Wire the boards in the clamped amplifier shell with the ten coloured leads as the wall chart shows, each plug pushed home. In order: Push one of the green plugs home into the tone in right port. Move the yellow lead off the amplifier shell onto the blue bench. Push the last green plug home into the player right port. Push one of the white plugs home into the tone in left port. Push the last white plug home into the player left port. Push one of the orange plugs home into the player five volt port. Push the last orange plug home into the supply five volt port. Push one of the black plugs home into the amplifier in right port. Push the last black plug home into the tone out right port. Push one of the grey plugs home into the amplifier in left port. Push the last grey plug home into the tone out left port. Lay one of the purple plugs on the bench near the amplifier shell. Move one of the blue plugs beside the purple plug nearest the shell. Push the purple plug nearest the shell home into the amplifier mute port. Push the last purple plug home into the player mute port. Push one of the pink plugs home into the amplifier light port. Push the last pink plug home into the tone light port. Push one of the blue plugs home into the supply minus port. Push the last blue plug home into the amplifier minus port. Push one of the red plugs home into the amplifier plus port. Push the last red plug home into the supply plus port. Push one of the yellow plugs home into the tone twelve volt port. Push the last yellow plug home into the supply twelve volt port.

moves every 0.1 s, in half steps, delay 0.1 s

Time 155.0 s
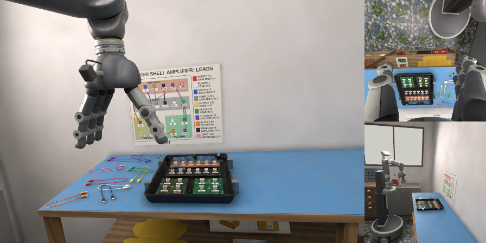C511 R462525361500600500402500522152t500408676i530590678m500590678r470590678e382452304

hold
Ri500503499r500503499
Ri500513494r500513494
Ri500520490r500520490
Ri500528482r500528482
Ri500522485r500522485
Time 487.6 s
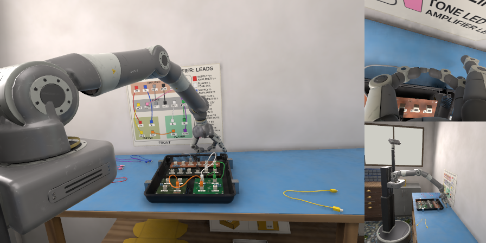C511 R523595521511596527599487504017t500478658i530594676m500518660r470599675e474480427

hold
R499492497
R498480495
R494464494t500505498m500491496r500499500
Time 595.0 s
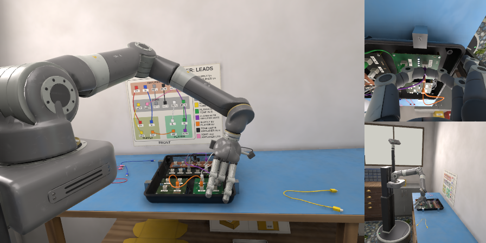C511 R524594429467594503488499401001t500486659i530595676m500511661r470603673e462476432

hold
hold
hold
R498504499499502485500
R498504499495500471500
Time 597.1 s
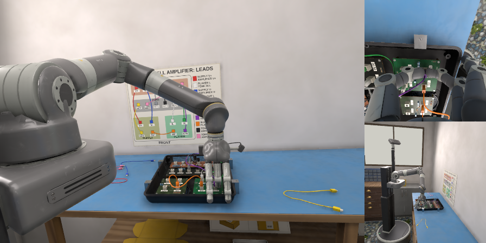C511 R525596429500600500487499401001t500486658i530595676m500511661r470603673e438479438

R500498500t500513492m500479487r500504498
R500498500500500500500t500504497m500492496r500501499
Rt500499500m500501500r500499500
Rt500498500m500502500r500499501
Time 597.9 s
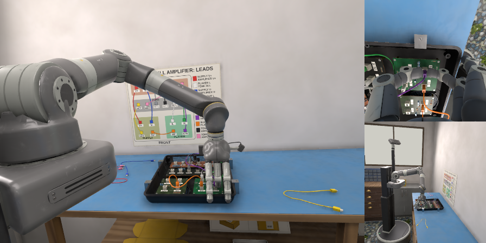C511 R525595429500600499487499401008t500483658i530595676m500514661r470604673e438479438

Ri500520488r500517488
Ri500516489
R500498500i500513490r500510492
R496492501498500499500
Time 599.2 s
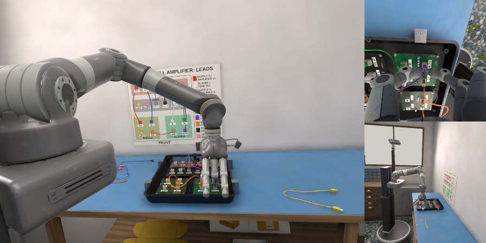C511 R522592429499600496487496401012t500481658i530623658m500516660r470625657e435478437

Rt500504500m500495500
Rt500504500m500495500
Rt500504500m500495500
Rt500504500m500495500
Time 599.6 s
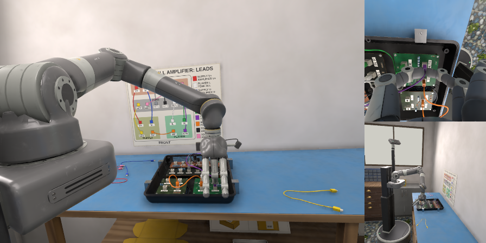C511 R522592429499600496487496401001t500486658i530623658m500511660r470625657e435478437

Rt500504500m500494500
Rt500505499m500494499
Rt500503497i500501499m500494496r500499501
Rt500510493i500498502m500484489r500495504
Rt500516489i500494505m500475482r500493506
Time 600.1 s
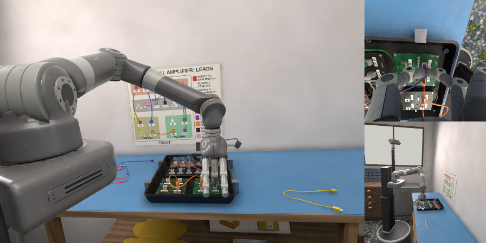C511 R522592429499600496487496401000t500489659i530623659m500508661r470624657e435477437

Rt500518488i500491507m500473480r500493506
R500504500i500491507r500492506
R500508500i500494505r500492506
R500510500i500497502r500492506
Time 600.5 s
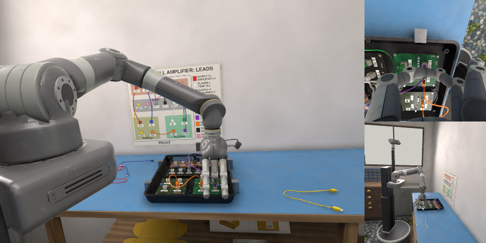C511 R522593429499600496487496401000t500490658i530611669m500507660r470615665e435478437

R500510500r500492505
R500512500t500516489i500498501r500492505
R500514500i500497502r500494504
R501516498i500496502r500493504
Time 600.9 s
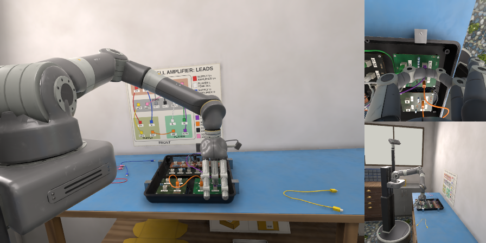C511 R522594429499600497487497401000t500490657i530608670m500507660r470606671e436478438

R501518498i500496502
Rr500498501
Ri500496502m500474482r500498501
Ri500496502r500498501
Ri500496502
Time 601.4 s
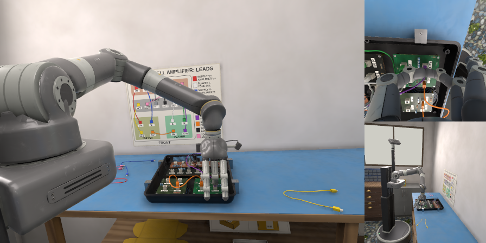C511 R522594429499600497487497401000t500490657i530602673m500507659r470601674e436478438

Ri500496502
Rr500498500
R499514497m500474483r500499500
R500506500t500510494i500506497m500482489r500506496
R500500500500500500500t500500498i500516490m500497497r500519489
R500498500t500492501i500521486m500508501r500523485
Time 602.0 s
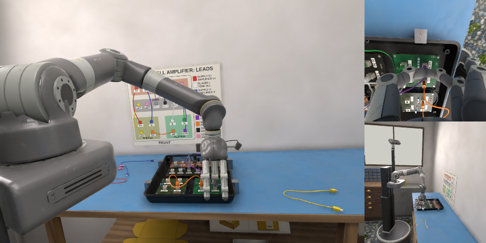C511 R522594429499600497487497401000t500490657i530598675m500507659r470597675e436478437

Rt500496501m500506501r500519487
R502498501t500487501i500514489m500515501r500512491
R503490499m500511501
R505474498502500501500t500493500m500507500
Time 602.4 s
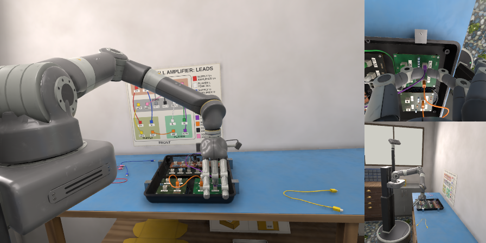C511 R522593429499600497487497401008t500484658i530620661m500514660r470623659e436478437

R507460498504500499500
R506446502510500497500e491464490
R495436507515500495500e475454487
R475436517514498490500
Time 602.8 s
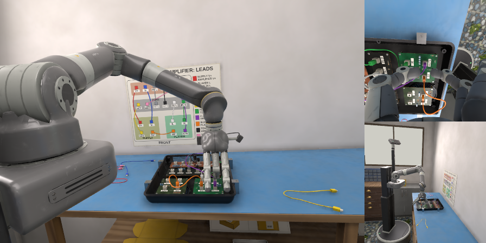C511 R524586429500600499487499401022t500476657i530624657m500522660r470624658e435472436

R454442528512498485500
R428454542505498479500e387438465
R406468552497498473500e375424445
R393478558491498471500e373434434
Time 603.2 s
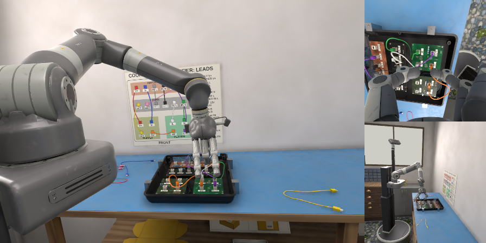C511 R514572435512599510489511401022t500476658i530625657m500522660r470624658e417459430

R391484563491498471500e377458434
R390492565489498471500e386484439
R390500565488496473500e387514448
R390510565490492473500e377558457
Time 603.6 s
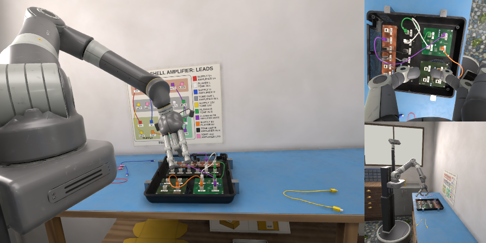C511 R490568448533594504493506400022t500476658i530625657m500522660r470624658e391448416

R391518563490490473500e373588457
R389520563492488474500
R391522562493486478500
R392524560494484481500
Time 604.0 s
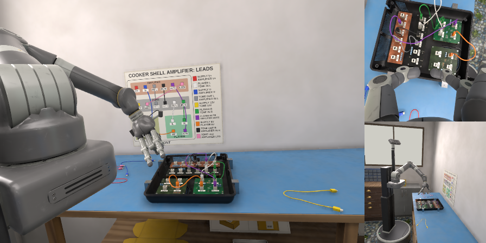C511 R466570463551586501501500400022t500476658i530625657m500522660r470624658e364465405

R393526562495482483500e447562462
R391524562496480488500
R394524560497478490500
R397526557496476492500
